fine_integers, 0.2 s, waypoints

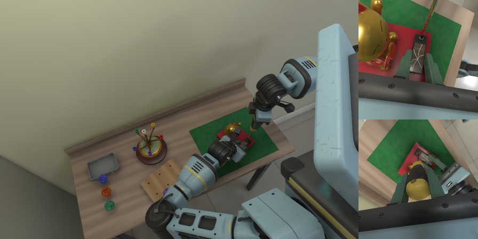R 426 36 979, 2 2 -100, -89 46 -1, 33. L 414 80 826, 20 -69 -70, -97 -26 -2, 25. Base. Camera 86 445 1769, 51 -15 -84, -38 -92 -7
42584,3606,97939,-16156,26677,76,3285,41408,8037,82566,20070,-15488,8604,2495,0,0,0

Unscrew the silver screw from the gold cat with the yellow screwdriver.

42611,3683,97637,-22046,22091,159,1505,41429,8028,82565,20068,-15474,8600,1952,4,1,0
